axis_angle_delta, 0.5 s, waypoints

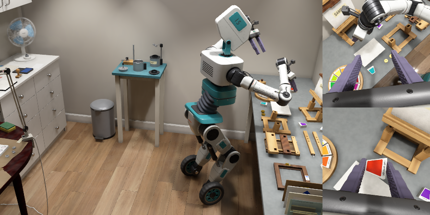R 542 -209 950, 54 -1 -84, -1 -100 1, 47. L 335 -43 1202, 27 -58 -77, -91 -42 0, 70. Base. Camera -1158 -2072 1958, 30 84 -45, 94 -33 1

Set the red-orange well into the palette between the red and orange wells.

right position: -1.4 16.2 -8.0; rotation: -0.26 0.06 -0.96 19.9; gripper: 3.7
left position: 0.0 0.0 0.0
base: 0.0 0.0 0.0
